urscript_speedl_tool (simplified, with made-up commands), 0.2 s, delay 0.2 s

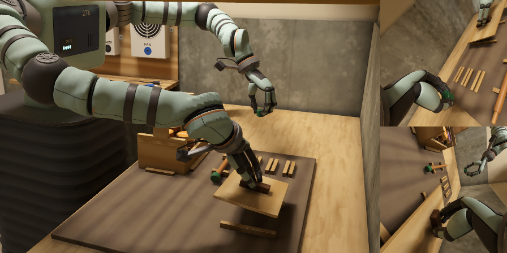R 130 376 737, 47 87 -17, 35 0 94, 18, tips 13 23 104, 20 55 105, 6 53 106. L 195 331 1073, 0 100 0, -76 0 65, 14, tips 13 -27 104, 20 -53 105, 6 -54 105. Base. Camera 1272, 0 33 94, 100 0 0

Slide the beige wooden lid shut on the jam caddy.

right: speedl(in_tool([-0.001, -0.001, 0.002, 0.00, 0.00, 0.00]), a=5)
right: rq_move(246)
right: set_thumb([0.000, 0.000, 0.000])
right: set_index([0.000, 0.000, 0.000])
right: set_middle([0.000, 0.000, 0.000])
left: speedl(in_tool([0.000, 0.000, 0.000, 0.00, 0.00, 0.00]), a=5)
left: rq_move(254)
left: set_thumb([0.000, 0.000, 0.000])
left: set_index([0.000, 0.000, 0.000])
left: set_middle([0.000, 0.000, 0.000])
set_base([0.000, 0.000, 0.00])
